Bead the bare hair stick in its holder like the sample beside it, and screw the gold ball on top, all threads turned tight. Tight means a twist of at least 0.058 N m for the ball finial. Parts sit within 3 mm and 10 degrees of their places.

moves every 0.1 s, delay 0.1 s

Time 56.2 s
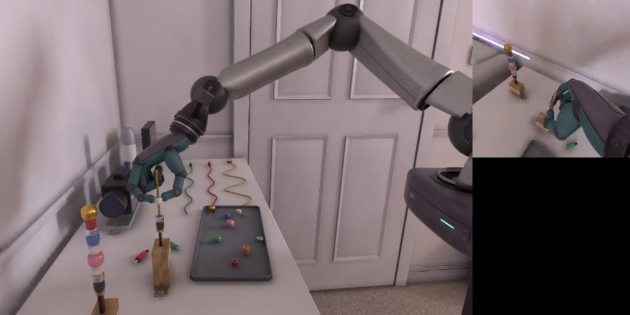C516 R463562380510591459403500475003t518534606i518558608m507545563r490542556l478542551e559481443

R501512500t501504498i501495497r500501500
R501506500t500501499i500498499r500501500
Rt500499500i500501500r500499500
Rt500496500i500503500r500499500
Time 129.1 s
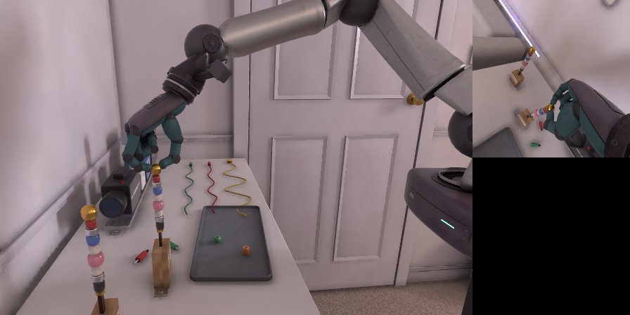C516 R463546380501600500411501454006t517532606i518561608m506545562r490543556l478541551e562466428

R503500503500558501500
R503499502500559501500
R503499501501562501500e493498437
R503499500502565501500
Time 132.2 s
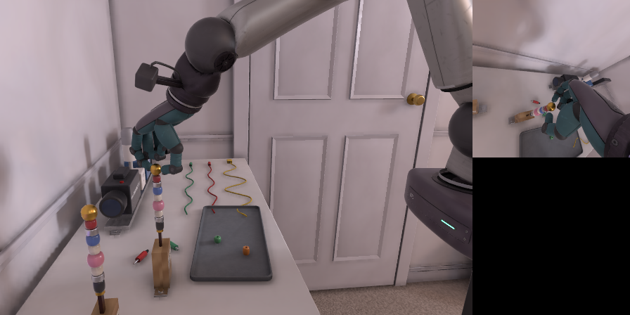C516 R464547380501600501411501545014t517526607i517568608m506543574r490541565l478540559e565454392

R499499501499444501500e495519578
R498499501499445501500
R498497502499444501500
R498496502498440501500
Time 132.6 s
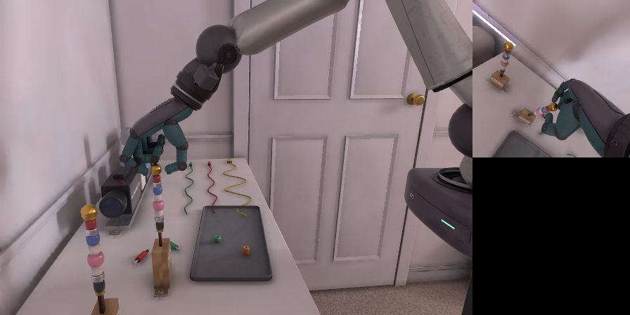C516 R464548379501600502403502478014t517526607i517568608m506543574r490540566l479539560e565458416

R499495502498436500500
R499496502498433500500
R500498501498433499500
R500500499499432499500e448565485
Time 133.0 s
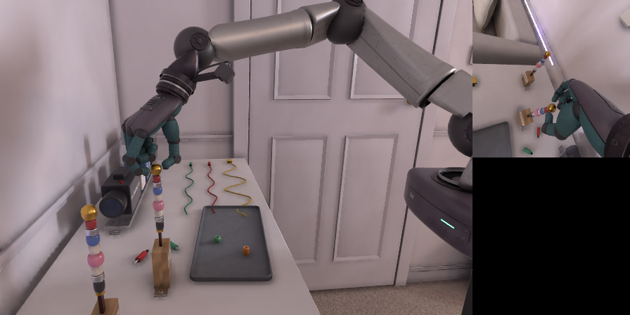C516 R463546380500600502443501418014t517526607i517568608m506543574r490540566l479539560e556481440

R501500499499437499500t500505500i501494500
R502501499499457499500
hold
Ri500496499
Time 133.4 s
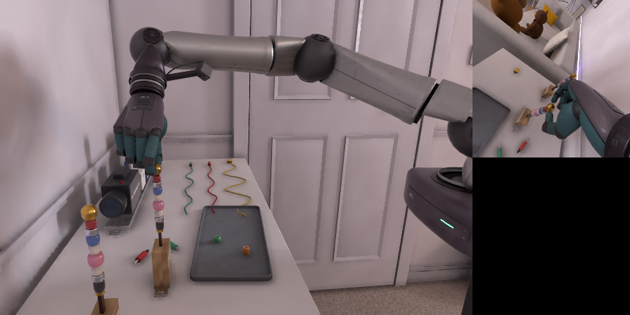C516 R463547379499600500512501401009t517529607i518564608m506543574r490540566l479539560e540499434

Rt500498499i500499499
Rt500503497i501493496m500500498r500500499l500500499
R501499501500502499500t501510495i502488494m500500497r500500497l500500497
R501499501500508500500t502514493i503485492m500500497
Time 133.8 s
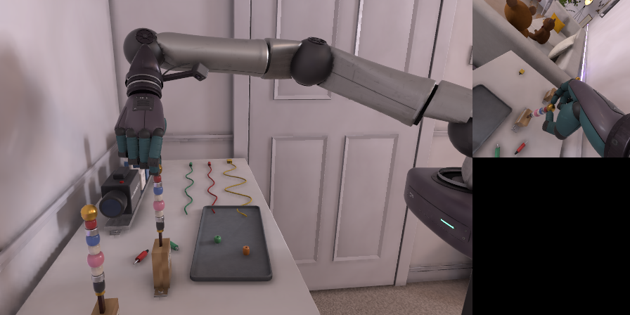C516 R463547379499600500517500401007t517530606i518561607m506543574r490540566l479539559e539500432

R501499501500518500500t502513494i503487493m500500497r500500497l501500497
R501499501500535500500t502514494i503486493m500500497r500500497l501501498
R501499502500551500500t501513494m500500497l501501498e537467529
R501500502500562500500t502511495i498488494m500500497r500500497l500500498
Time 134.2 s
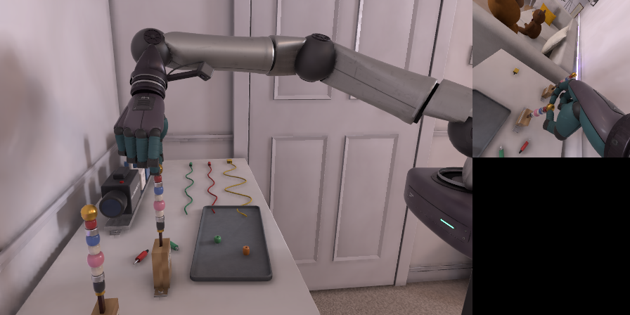C516 R463547379500600501498501400005t517532606i523560607m506543570r490540562l479539556e543496436

R502500502499566501500t503509495i495489494m500500497l500500498
R502501501500566501500t504508496i495490495m500500497r500501497l500500498
R502502501500565501500t503506497i498492496m500500497l500501498
R502502501500562501500t502505497i500493497l500501498
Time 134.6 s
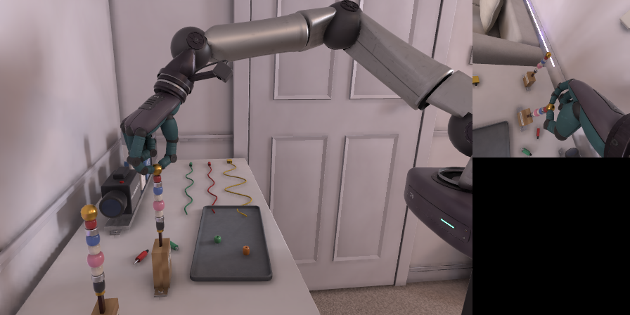C516 R463546380501600501431501428005t517532607i520560608m506543566r490540559l479540553e558477438

R503502502500559501500t501504497m500501498r499501499
R503501502500557501500i501494498r499501499l500501499e515460411
R503499502500557501500t500503498m500501499l500501499
R502499501501558502500t500504498i500493497m500501499r500501499
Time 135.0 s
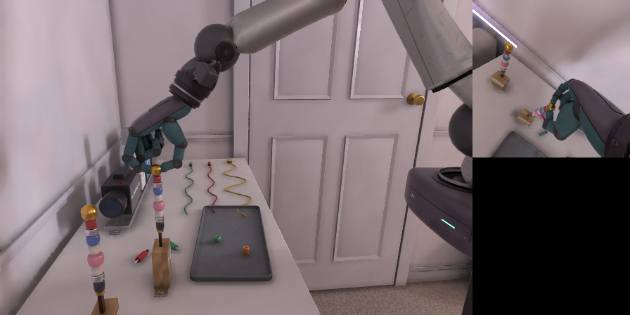C516 R463547380502600500400502491005t519532606i519560608m506544563r490541557l478541552e565456411

R502499501501562502500i501493497r500502499e491501440
R502499500501565501500
R502499500501568501500
R502499500501568500500
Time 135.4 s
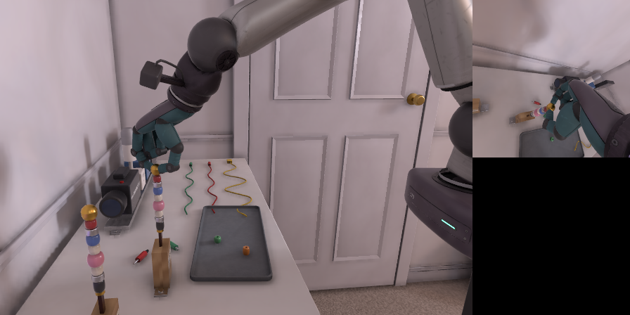C516 R464547380500600499419501559006t519532606i518560608m506545563r490543556l478542551e563454389

R502499499502568500500
R502499498501568500500
R502499497501568500500e453554478
R502499497500561499500
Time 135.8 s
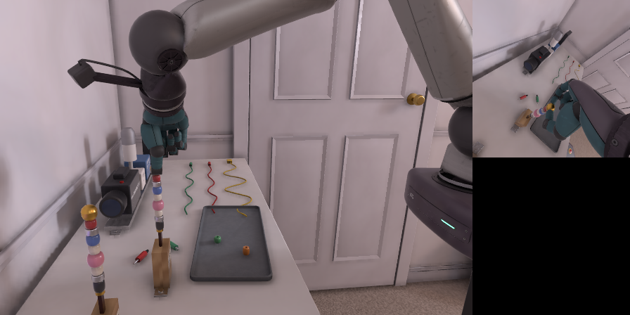C516 R464547380499600500487500599006t519532606i518560608m506545563r490543556l478542551e551465377

R502500498500541499500
R503500499500520499500t500503498i501494497
R503499500
hold
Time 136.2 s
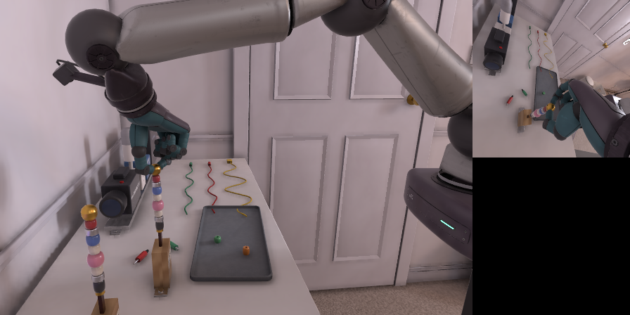C516 R464547379499600500541500591006t519532606i518560608m506545563r490543556l478542551e540479374

hold
Rt500502499i501496498
Rt500501500i500499500
Rt500498500i500502500
R501500501500498500500t500496501i499504500
R501500501500492500500t500494500i499507499m500500501r500499501l500500501
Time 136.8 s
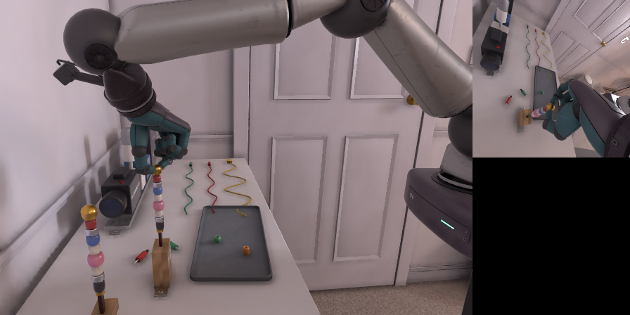C516 R464547379500600500542500591007t519531607i518561608m506545563r490543556l478542551e540479374

R502500502500483500500t499494501m500499505r500498504l500498504
R502498502500466500500t499498499m500498507r500499503l500499503
R502499503500451500500i500501500m500498508r500498506l501498505
R501498502500440500500m500500506l500500503
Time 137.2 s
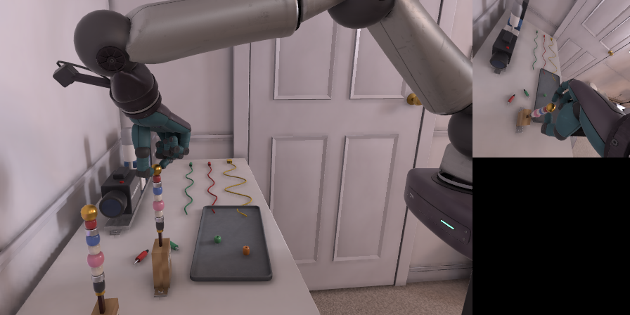C516 R464547380500600500517500599016t518525607i517568607m506543568r490542559l478540554e547470375

R501499502500435500500m500500504r500500504l500500503e541457526
R500499502500433500500m500501503r500501503l500500502
R500499502500432500500r500500502
R500499501499432500500r500500502l501500501
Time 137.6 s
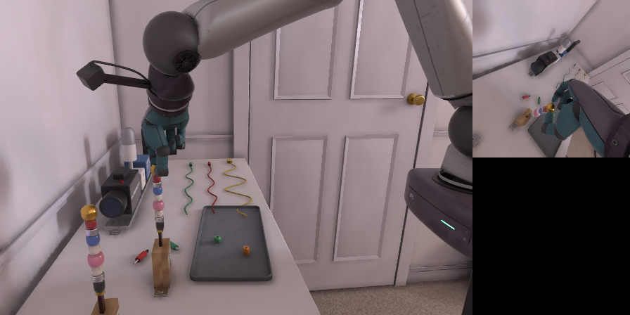C516 R464547380501600500453500588015t518526606i517568607m506543573r490541564l478540557e557459381

R500499501499433501500r500499501l501500501
R500499501499437501500e512494557
R499499502499441501500
R498499501499444501500l500499501
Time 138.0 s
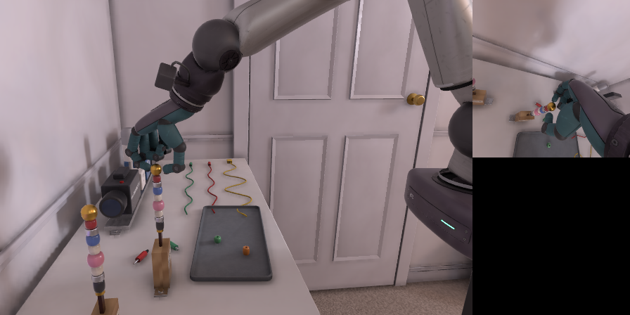C516 R464547380501600501402501519015t518526606i517568608m506544574r490540566l479540559e566453402

R498499501499445501500
R498497501499444501500e483552591
R499496501498440500500
R499496502498436500500
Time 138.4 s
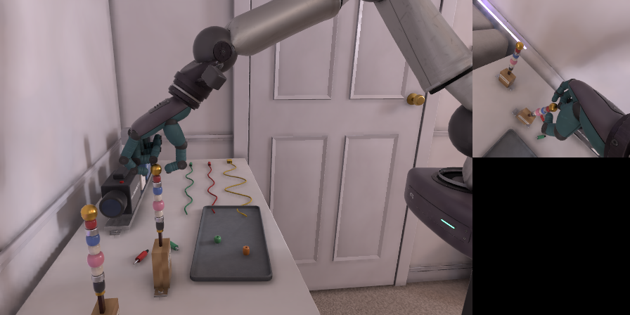C516 R464548379501600502408502462015t518526606i517568608m506544574r490540566l479539560e563462423

R499496502498434500500
R499498501498433500500
R500499500498432499500
R501500499498437499500t500505500i500495500
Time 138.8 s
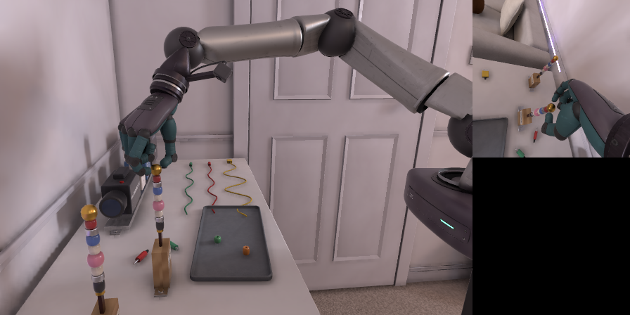C516 R463546380499600502470501405015t518526606i517568608m506544574r490540566l478539560e547492439

R502500500499457499500
hold
Ri501495500
Rt500501500
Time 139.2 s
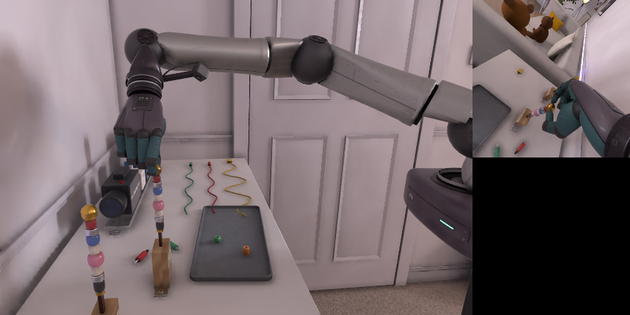C516 R463547379499600500517500401008t518530606i518564608m506544574r490540566l478539560e539499432

Rt500502500
R501500500500502499500t500501499i500497499
R501500500500508499500t501507496i501492495m500500497r500501498l501501498
R501500501500518500500t501512493i502487492r500500497e511494516
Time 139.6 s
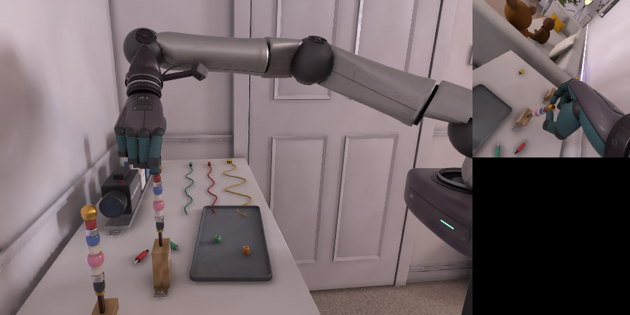C516 R463547379500600500517500401006t518531606i518561608m506544574r490540566l478539560e539499432

R501500501500535500500t501512495i502489494m500500497l501500497
R501500502500551501500i502488494m500500497r500500497l500500497
R501500502500561501500m500500497r500500497
R502500502499566501500t502510495i502489495m500500497r500500497l500500498
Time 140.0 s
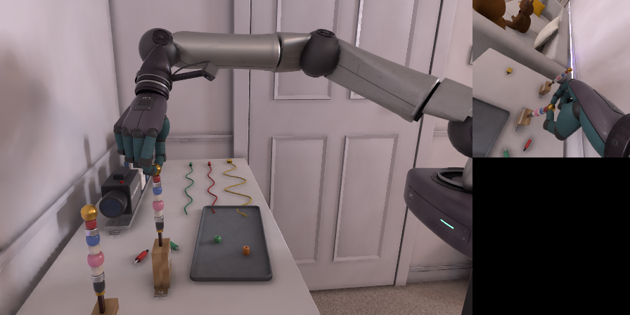C516 R463547380500600501482501402006t517532606i518561608m506544571r490540563l479539556e546493439

R502501501499566501500m500500497r500500497l501501498
R502501501499565501500t502508496i502490496m500500497l501501498e534425446
R502502501500562501500t501508496i502491496m500500497r500501497l500501498
R502502502500560501500t501507497m500500497l500500498
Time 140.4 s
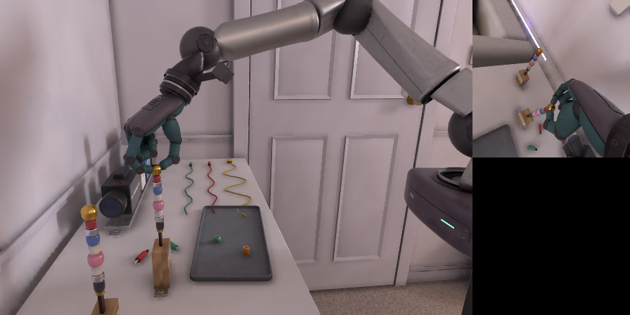C516 R463547380501600501418501442006t518532606i518561608m506544567r490540559l479540554e561470433

R503501502500558501500l500501498e514460410
R502500502500557501500m500501498r499501499
R502499502500558501500l500501499
R502499501501561501500r500501499
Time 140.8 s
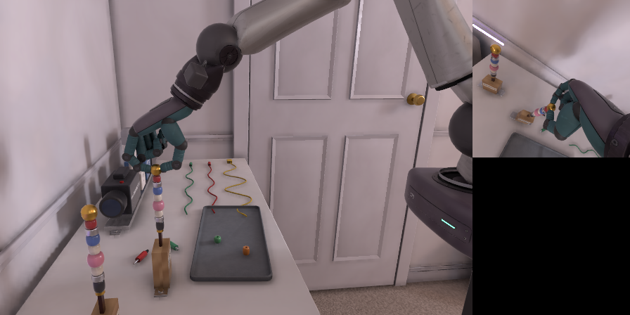C516 R463547380501600500400501508005t517532606i519561608m506544564r490541557l479541551e566454404

R502499500501565501500r500502499
R502499500502567501500e473522455
R502499499502568500500
R503499499501568500500t501506497i501493496
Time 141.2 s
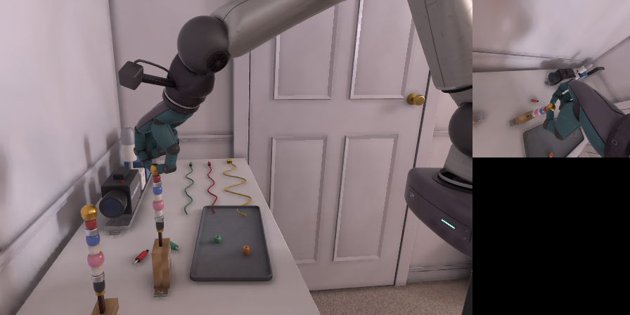C516 R464547380500600499432501574006t518532606i519561608m506545563r490543556l478542551e561456385

R503499498501568500500
R503499498501568500500t501505498i501493497
R502499498501561499500
R502499498500541499500
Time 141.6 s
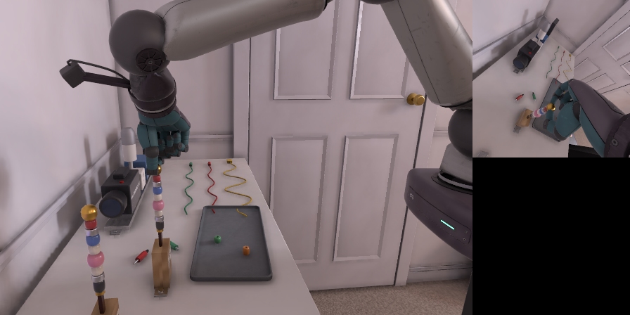C516 R464547380499600500507500600006t518532606i519561608m506545563r490543556l478542551e548470374

R502499499500520499500
Ri500494497
Rt501503498i500495498
Rt501501499i500497499m500500501r500500501l500500501
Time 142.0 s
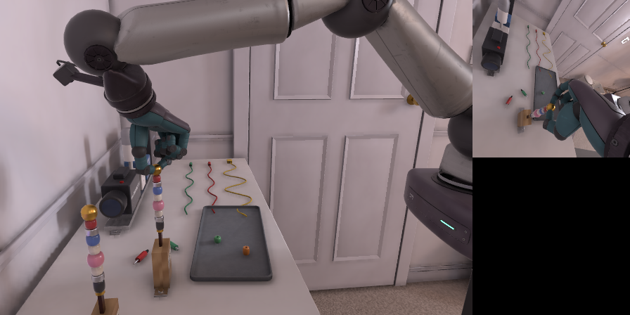C516 R464547380500600501542500591006t518532607i519561608m506545563r490543556l478542551e540479372

Rt500501499m500499502r500499502l500499502
Ri500498499l500499501
R501500501t499500500i500499500m500500499r500500499l500500499
Rt500498500i500501500
Rt500496501i500503500
R502500501500497500500t500494500i499507499m500500501r500500501l501500501
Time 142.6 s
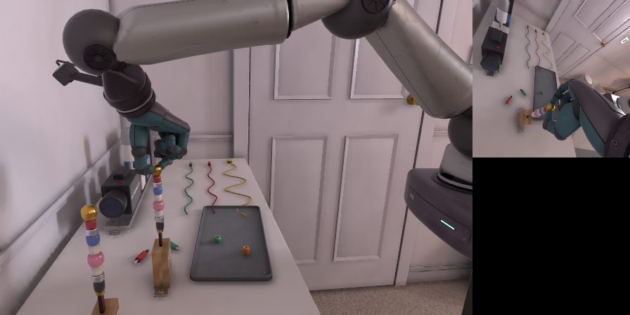C516 R464547379500600501542500591007t518531607i518561609m506545563r490543556l478541551e540480372

R502500501500491500500t499494501i499507499m500499505r500498503
R502499502500480500500t499498499i499504499m500498507r500498506l501498505e513480505
R502498502499463500500m500499507r500499504l500499503
R501498503499448500500i500499500m500500506r500500503l501497504
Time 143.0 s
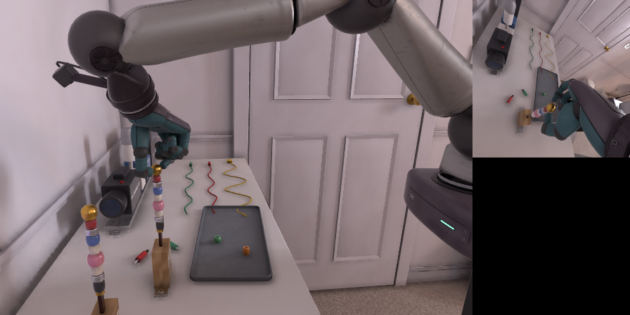C516 R464547380500600501528499596016t517525607i517568607m506543569r490541560l479540554e544473374

R501498502500438500500r500500502l501498503
R501499502500434501500m500500503r500500502
R500499502500433501500r500500502e539464532
R500499502500433500500m500500501r500500502l500500501
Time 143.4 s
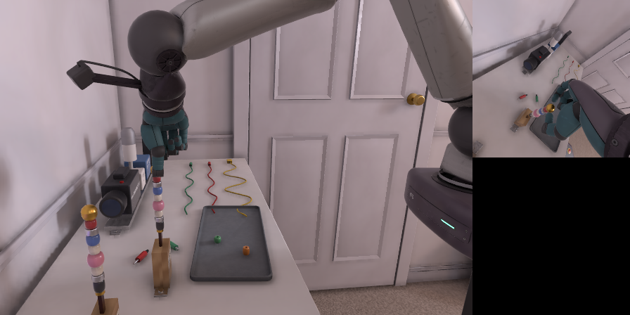C516 R464547380500600500467500594014t517526606i517568608m506543573r490541563l479538557e555462378

R500499502500432500500r500500502
R500499501500433500500l500501501
R500499501499438501500r500500501e510496559
R499499501499442501500l500501501
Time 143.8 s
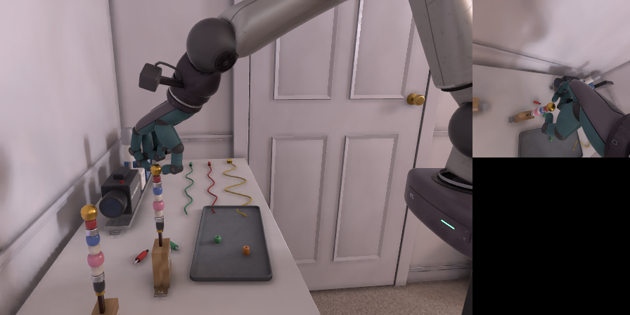C516 R464547380502600501409501541014t517526606i517568608m506543574r490541565l479538558e565453392

R498499501499445501500
R498499501499445501500
R498497501498443501500e481555592
R498496502498439500500
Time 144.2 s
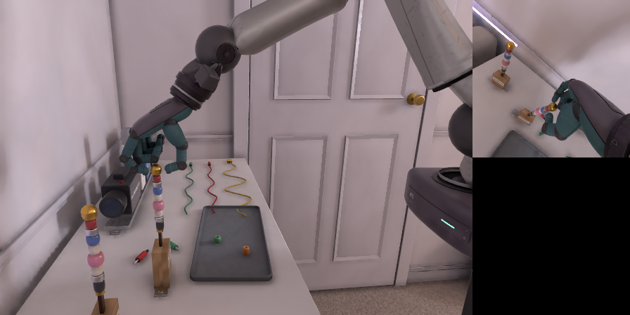C516 R464548380501600502403502475014t517526606i517568608m506543574r490541566l479539559e565458416

R498496502498436500500
R499497502498433500500
R500498501498432500500
R501499500498432499500
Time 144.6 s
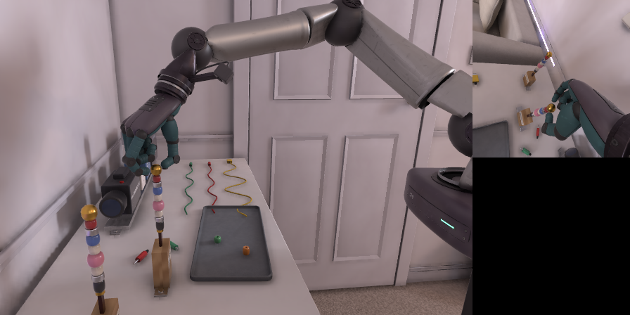C516 R463547380500600502446501416014t517526606i517568608m506543574r490541566l479539559e555482440

R502500499499441499500t500505500i500495500
R502501499499462498500
hold
Ri500495500
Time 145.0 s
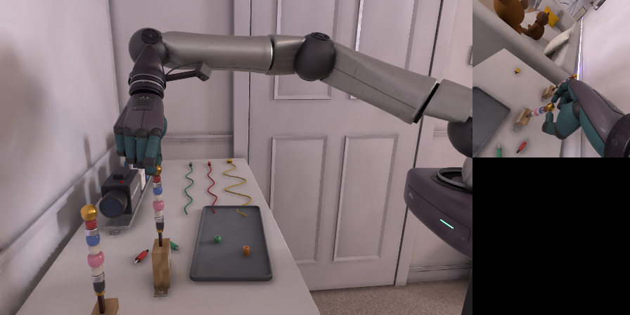C516 R463547379499600500513500401009t517529606i518564608m506543574r490541566l479539559e540498433

Rt500501500
Ri500499500
R501500500500503500500t501503498i501496497m500500499
R501500500500510500500t501509496i502491495m500500497r500500497l500500498e506499510
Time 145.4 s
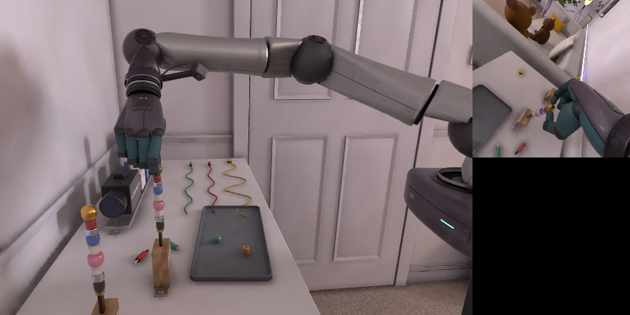C516 R463547379500600500517500401007t517531606i518562608m506543574r490541566l479539559e539499431

R501500501500521500500t501512494i502488493l501500497
R501499502500538500500t501510495i502489494m500500497
R501499502500553501500t501512495i502487494m500500497r500500497l501501497
R502499502500563501500t501511495i502488495m500500497
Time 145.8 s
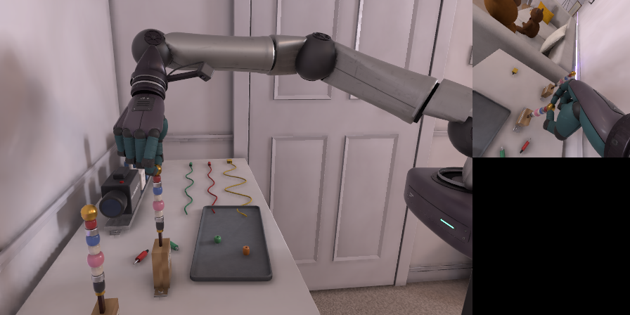C516 R463547380500600500495500400005t517532606i518561607m506543571r490541563l479539557e543496437

R502500502500566501500t502510495m500500497r500500497l500500498e545435495
R502501501500566501500t502509495i502489495m500500497r500500497l500500498
R502502501500564501500t502508496i502491496m500500497l500500498
R503502501500561501500t501507496m500500497r500501497l500501498
